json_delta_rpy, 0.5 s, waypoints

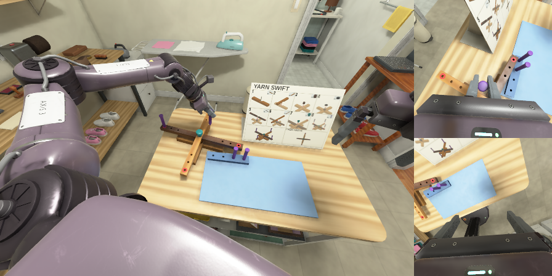R 453 -189 376, 0 0 -100, 0 -100 0, 110. L 597 262 181, 35 -46 -82, -80 -60 0, 19. Base. Head 28 51. Camera 123 37 640, 56 30 -78, 47 -88 0

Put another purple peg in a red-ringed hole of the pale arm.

{"right": {"position": {"x": 0.7, "y": 0.3, "z": -0.4}, "rotation": {"roll": 0.0, "pitch": 0.1, "yaw": 0.0}}, "left": {"position": {"x": 103.2, "y": 57.9, "z": 9.2}, "rotation": {"roll": 0.2, "pitch": -0.1, "yaw": 33.8}, "grip": 0.00}, "base": {"forward": 0.0, "left": 0.1, "turn_left": 0.0}}
